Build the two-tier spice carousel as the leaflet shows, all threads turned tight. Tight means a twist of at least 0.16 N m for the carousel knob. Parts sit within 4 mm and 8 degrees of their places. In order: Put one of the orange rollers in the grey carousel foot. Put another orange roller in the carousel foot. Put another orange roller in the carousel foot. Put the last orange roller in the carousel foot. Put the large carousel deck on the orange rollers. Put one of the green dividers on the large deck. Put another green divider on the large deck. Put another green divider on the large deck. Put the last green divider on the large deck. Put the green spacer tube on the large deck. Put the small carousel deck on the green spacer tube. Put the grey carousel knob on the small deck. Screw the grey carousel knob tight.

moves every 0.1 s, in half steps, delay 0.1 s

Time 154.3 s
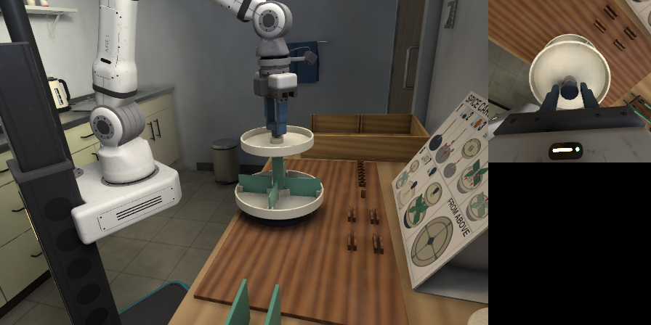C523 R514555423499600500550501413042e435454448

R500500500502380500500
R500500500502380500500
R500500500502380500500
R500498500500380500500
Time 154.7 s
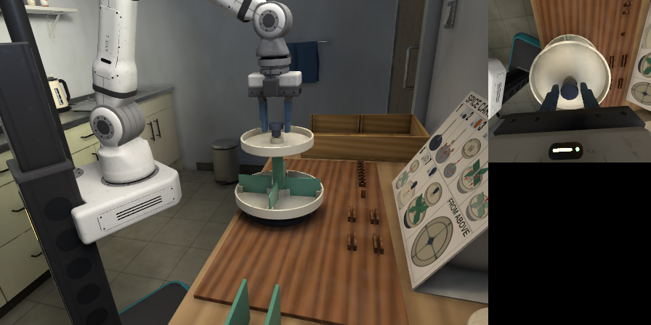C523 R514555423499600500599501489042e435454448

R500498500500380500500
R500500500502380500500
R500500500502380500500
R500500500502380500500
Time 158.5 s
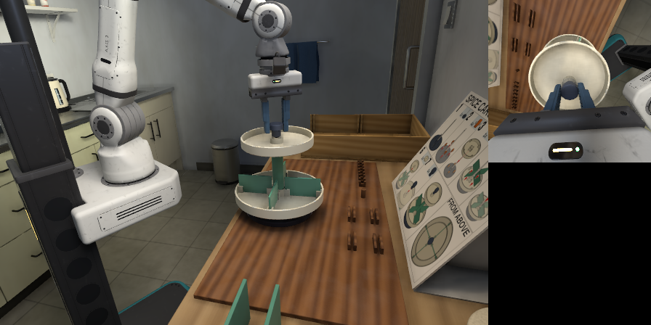C523 R514555423500600501400500509032e435454448

R500500500498620502500
R500500500498620502500
R500500500498620502500
R500500500500620502500
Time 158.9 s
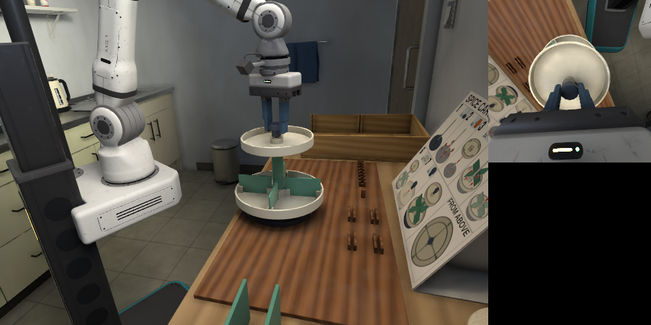C523 R514555423500600500432500573032e435454448

R500500500500620500500
R500500500498620500500
R500500500498620502500
R500500500498620502500
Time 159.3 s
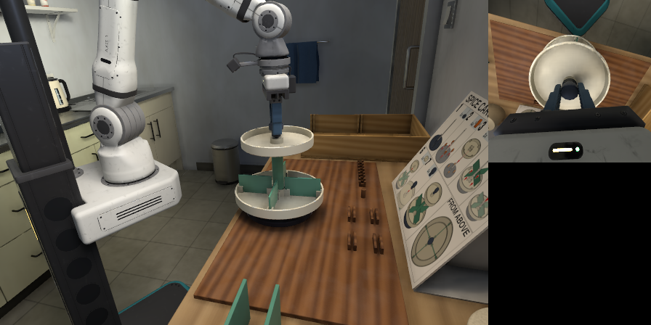C523 R514556423499600500518500598032e435454448

R500500500498620502500
R500500500498620502500
R500500500498620502500
R500500500498620502500
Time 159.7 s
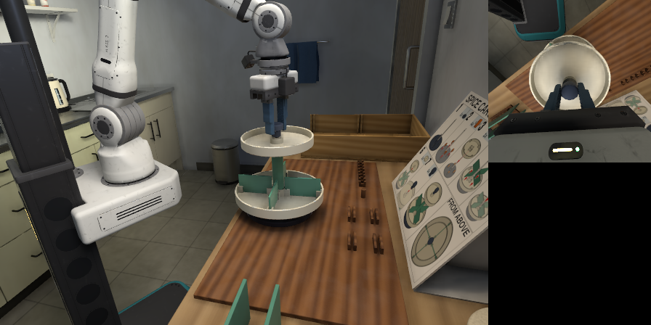C523 R514556423500600501585500553032e435454448

R500500500498620502500
R500500500498620502500
R500500500498620504500
R500500500498620504500
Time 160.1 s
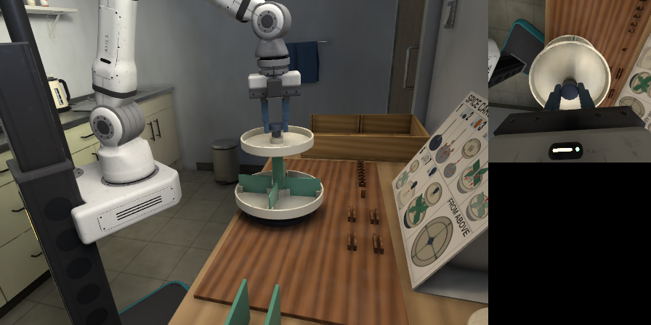C523 R514556423500600500596500473032e435454448

R500500500500622502500
R500500500500622502500
R500500500500620502500
R500500500500620502500
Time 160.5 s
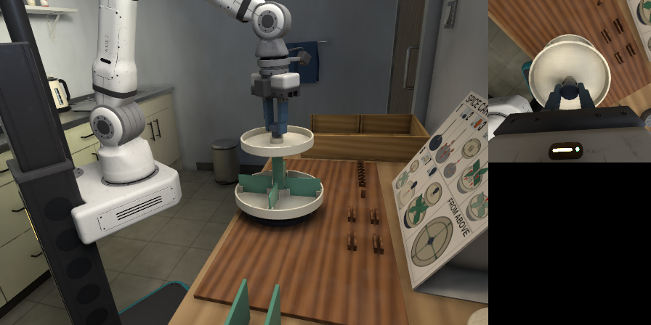C523 R514556423500600500544500410032e435454448

R500500500500596502500
R500500500500552500500
hold
hold
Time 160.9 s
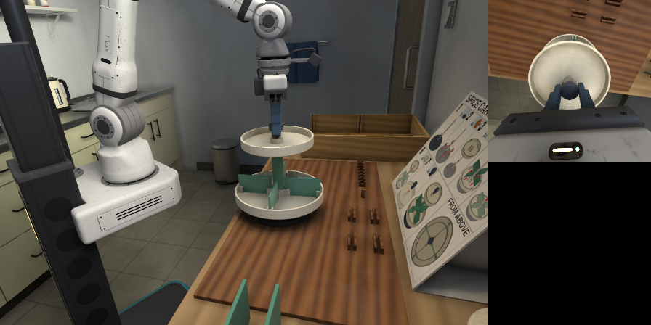C523 R514556423500600500492500400032e435454448

hold
R500500500500500500510
hold
hold
hold
